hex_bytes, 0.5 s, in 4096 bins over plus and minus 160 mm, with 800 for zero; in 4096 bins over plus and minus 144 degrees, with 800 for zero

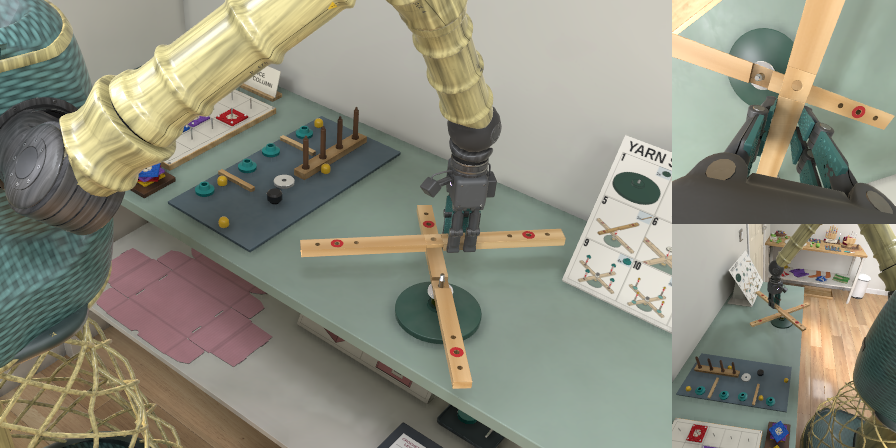R 245 964 1255, 0 100 0, -9 0 100, 29. Base. Camera 1109, 1 60 80, 100 -2 0

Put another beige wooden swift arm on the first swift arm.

7736BF87E7FD800820FFF800800800
